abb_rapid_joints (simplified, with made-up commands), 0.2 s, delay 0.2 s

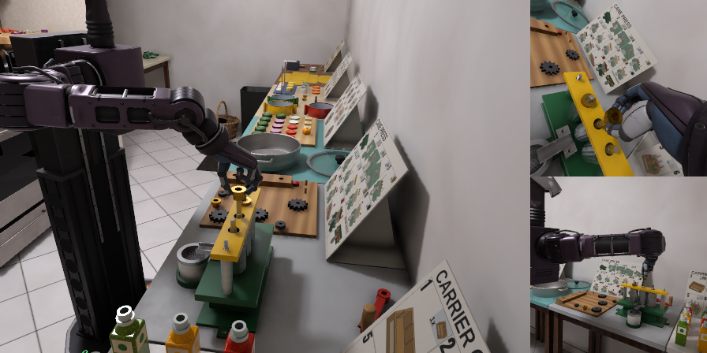R joints 103 55 -104 89 107 -51 -16, 559 -206 1061, -1 0 -100, 71 71 -1, 25, tips 14 21 104, 20 59 105, 5 58 105, -9 36 47, -18 35 43. Torso joints 703. Base. Camera 863 -798 1408, -35 83 -43, 92 39 2
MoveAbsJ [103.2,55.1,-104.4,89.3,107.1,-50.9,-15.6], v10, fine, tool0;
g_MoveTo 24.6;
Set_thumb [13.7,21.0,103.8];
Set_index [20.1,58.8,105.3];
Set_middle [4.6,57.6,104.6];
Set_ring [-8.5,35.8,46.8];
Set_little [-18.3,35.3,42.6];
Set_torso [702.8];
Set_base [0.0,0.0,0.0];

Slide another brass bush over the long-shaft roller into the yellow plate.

MoveAbsJ [101.7,55.2,-104.6,89.4,106.4,-49.6,-15.8], v40, fine, tool0;
g_MoveTo 9.7;
Set_thumb [15.0,37.8,98.9];
Set_index [18.8,49.3,102.8];
Set_middle [5.2,50.9,102.1];
Set_ring [-8.6,36.0,46.5];
Set_little [-17.9,34.8,43.0];
Set_base [0.1,0.1,0.0];
